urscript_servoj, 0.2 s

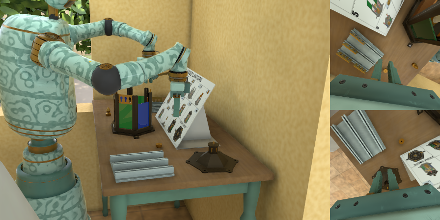R joints 80 56 -62 93 125 -127 -88, 520 -357 963, 0 0 -100, 26 97 0, 17. L joints 111 40 -107 98 127 -95 10, 516 199 962, 0 0 -100, -96 -26 0, 17. Torso joints 293. Base. Camera 206 -1505 1336, 22 93 -29, 97 -22 2
servoj([1.3907, 0.9831, -1.0904, 1.6181, 2.1738, -2.2082, -1.5280]) # right
rq_move(216) # right
servoj([1.9423, 0.6902, -1.8671, 1.7030, 2.2147, -1.6651, 0.1751]) # left
rq_move(216) # left
set_torso([0.293])
set_base([0.000, 0.000, 0.0000])

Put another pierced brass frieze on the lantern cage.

servoj([1.3913, 0.9813, -1.0914, 1.6164, 2.1742, -2.2092, -1.5272]) # right
servoj([1.9276, 0.7115, -1.8819, 1.6758, 2.1959, -1.6447, 0.2147]) # left
rq_move(200) # left
